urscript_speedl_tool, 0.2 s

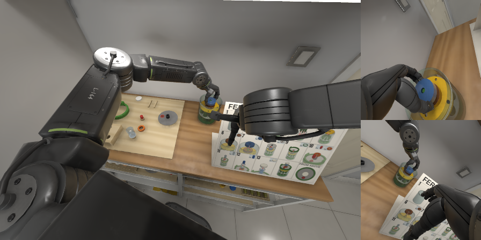R 169 318 227, 0 100 0, 41 0 91, 81, tips 13 -10 103, 18 89 104, 3 90 105, -11 90 102, -24 88 86. L 162 417 496, 3 100 0, -82 2 -57, 48, tips 13 -7 104, 20 -68 105, 6 -68 106, -9 -36 47, -18 -35 43. Base. Head 24 49. Camera 1423, 0 76 65, 100 0 0

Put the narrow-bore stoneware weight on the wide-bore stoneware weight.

speedl(in_tool([0.000, 0.000, 0.000, 0.00, 0.00, 0.00]), a=5) # right
rq_move(0) # right
set_thumb([0.000, 0.000, 0.000]) # right
set_index([0.000, 0.000, 0.000]) # right
set_middle([0.000, 0.000, 0.000]) # right
set_ring([0.000, 0.000, 0.000]) # right
set_little([0.000, 0.000, 0.000]) # right
speedl(in_tool([-0.004, -0.001, 0.032, 0.00, 0.00, 0.00]), a=5) # left
rq_move(152) # left
set_thumb([0.000, 0.000, 0.000]) # left
set_index([0.000, 0.000, 0.000]) # left
set_middle([0.000, 0.000, 0.000]) # left
set_ring([0.000, 0.000, 0.000]) # left
set_little([0.000, 0.000, 0.000]) # left
set_base([0.000, 0.000, 0.00])
set_head([0.00, 0.00])
